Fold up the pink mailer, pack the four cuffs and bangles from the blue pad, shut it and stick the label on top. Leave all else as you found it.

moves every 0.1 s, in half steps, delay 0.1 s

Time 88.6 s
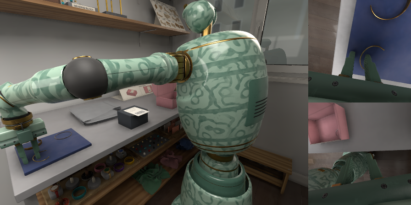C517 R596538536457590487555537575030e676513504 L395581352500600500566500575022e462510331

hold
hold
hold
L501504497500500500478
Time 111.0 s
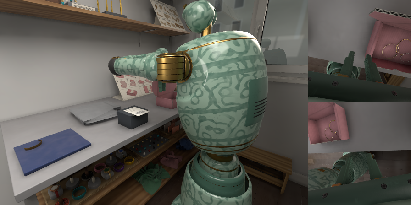C517 R596538536457589487555537575030e676513504 L509553479500600501565499576024e453509440

L418488418e441492397
L418490418e449496389
L417492416e457502379
L415494417e466506370
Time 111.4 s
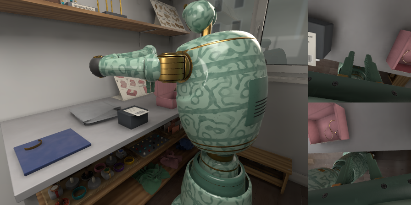C517 R596538536457589487555537575030e676513504 L491550461500600501565499576024e440508417

L415496417497500499500
L417498416
L417496416
L418496418
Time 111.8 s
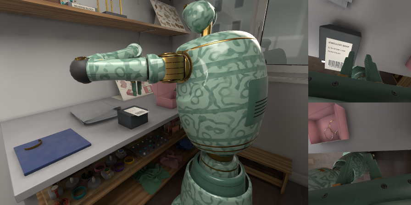C517 R596538536457589487555537575030e676513504 L472549443501600500565499576024e435510386

L416498418
L416498418500500500500
L416498418
L413498418
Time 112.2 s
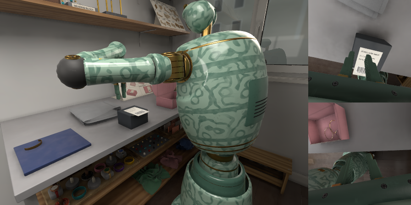C517 R596538536457589487555537575030e676513504 L454549425501600501565499576024e442509357

L412500418499502503500
L409508422499506503500
L404518431499510503500
L399528438499514503500
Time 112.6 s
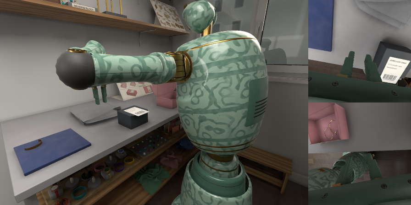C517 R596538536457589487555537575030e676513504 L435550407501600500568499573024e453506340

L395536444499516503500
L394540447499518503500e496512502
L392542448499520503500
L395542449499520503500
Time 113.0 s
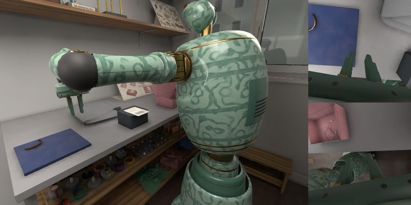C517 R596538536457590487555537575030e676513504 L412558395501600500577499564024e456506337

L395544449499520503500
L395542449500520504500
L395542449500520504500
L415534457500518504500
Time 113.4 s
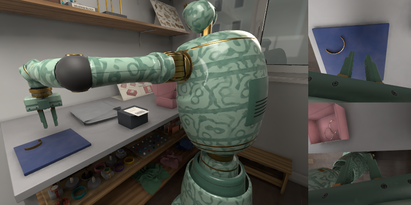C517 R596538536457590487555537575030e676513504 L389567384501600500586499551024e450508343

L457516476
hold
hold
L499500498
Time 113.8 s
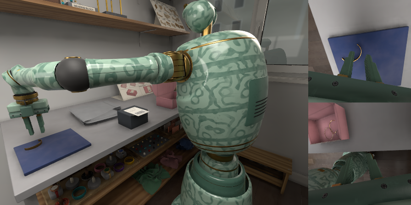C517 R596538536457590487555537575030e676513504 L381570380501600500589499546024e446510349

L503514496
L513538494
L516550492
L508544494
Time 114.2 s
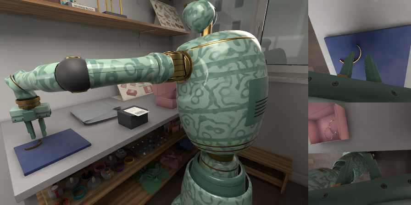C517 R596538536457590487555537575030e676513504 L383576379500600500589500546024e447510348

L501528497
L500512500
hold
hold
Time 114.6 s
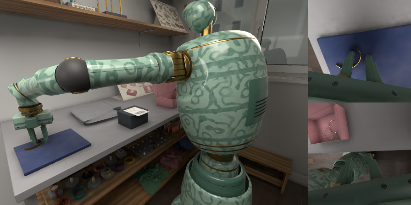C517 R596538536457590487555537575030e676513504 L384581378500600500589500546025e447510348

hold
L502500499500500500476
hold
hold
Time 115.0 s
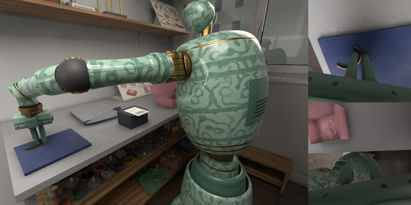C517 R596538536457590487555537575030e676513504 L384581378500600500589500546002e447510348

hold
hold
hold
L503464501
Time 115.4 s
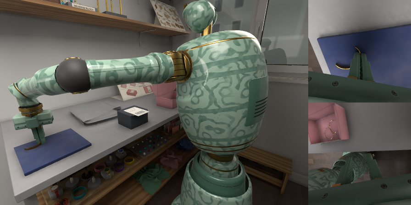C517 R596538536457590487555537575030e676513504 L384581378500600500589500546002e447510348

L511430504500498500500
L537426517499492498500
L566438535499486498500
L586448545501484497500e526496463
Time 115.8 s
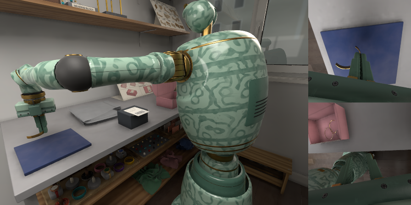C517 R596538536458590487555537575030e676513504 L389568382499600500587501550002e450508344

L596456547501482497500
L600460549501480497500
L600462551500480496500
L600462551500480496500
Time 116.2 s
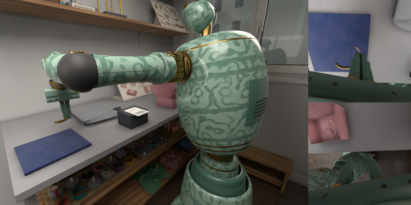C517 R596538536458590487555537575030e676513504 L410558393499600500579501562002e456507337

L598462550500480496500
L597464553499482498500
L599470557499484498500
L596480565500488496500
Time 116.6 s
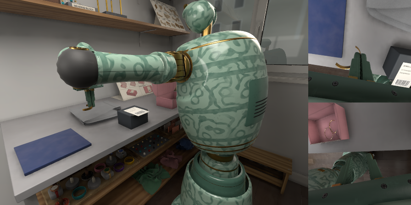C517 R596538536458590487555537575030e676513504 L431551405498600499569501572002e456505337

L591488574500492496500
L589496577
L588502580
L586502581e448520603
